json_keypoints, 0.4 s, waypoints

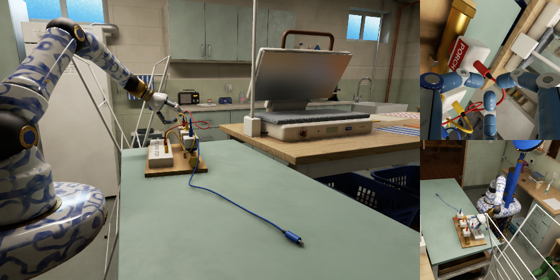R 525 449 157, 80 -9 -59, 59 -7 81, 20, tips 0 -18 133, 15 9 132, -15 9 132. Base. Camera 302 -602 298, 32 92 -23, 94 -33 -1
{"arm": {"points": [429.1, 459.5, 228.0, 513.5, 450.3, 140.9, 536.8, 447.5, 172.9], "thumb": [0.0, -18.0, 132.7], "index": [15.4, 9.0, 132.1], "middle": [-15.5, 8.6, 132.5]}, "base": [0.0, 0.0, 0.000]}

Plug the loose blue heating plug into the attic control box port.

{"arm": {"points": [397.2, 421.2, 293.3, 474.6, 404.8, 200.6, 502.3, 408.5, 232.9], "thumb": [0.0, -19.1, 132.6], "index": [17.0, 10.0, 132.1], "middle": [-17.1, 9.3, 132.5]}, "base": [0.1, 0.3, 0.000]}
